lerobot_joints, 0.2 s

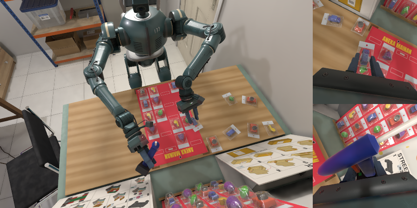R joints 95 21 -100 47 -100 15 -51, 811 -138 999, 90 34 -29, 37 -21 91, 44. L joints 113 17 -119 79 -99 64 80, 639 114 916, 56 14 -82, 25 -97 0, 31. Torso joints 273. Base. Camera 941 -120 1661, -51 9 -86, 24 97 -5
{"right_j1.pos": 95.1, "right_j2.pos": 20.7, "right_j3.pos": -100.0, "right_j4.pos": 47.1, "right_j5.pos": -100.3, "right_j6.pos": 14.9, "right_j7.pos": -50.8, "right_grip.pos": 40, "left_j1.pos": 113.1, "left_j2.pos": 17.4, "left_j3.pos": -118.9, "left_j4.pos": 79.2, "left_j5.pos": -99.5, "left_j6.pos": 64.2, "left_j7.pos": 80.3, "left_grip.pos": 29, "t1.pos": 272.7, "forward.pos": 0.0, "left.pos": 0.0, "turn_left.pos": 0.0}

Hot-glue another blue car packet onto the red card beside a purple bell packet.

{"right_j1.pos": 95.2, "right_j2.pos": 20.8, "right_j3.pos": -100.0, "right_j4.pos": 47.4, "right_j5.pos": -100.6, "right_j6.pos": 15.0, "right_j7.pos": -50.4, "right_grip.pos": 37, "left_j1.pos": 110.7, "left_j2.pos": 9.8, "left_j3.pos": -116.6, "left_j4.pos": 72.0, "left_j5.pos": -98.0, "left_j6.pos": 62.8, "left_j7.pos": 75.7, "left_grip.pos": 27, "t1.pos": 272.5, "forward.pos": 0.0, "left.pos": -0.1, "turn_left.pos": 0.0}
